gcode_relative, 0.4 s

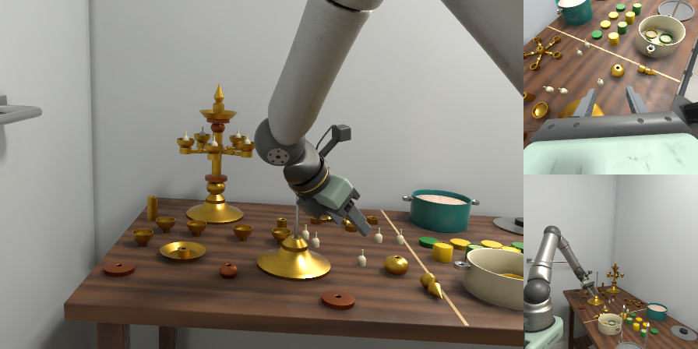R 481 -117 109, -12 -72 -68, -99 17 0, 56. Base. Camera -4 566 376, 71 -67 -23, -68 -73 5

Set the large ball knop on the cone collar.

G91 G1 X-28.2 Y-73.1 Z-26.0
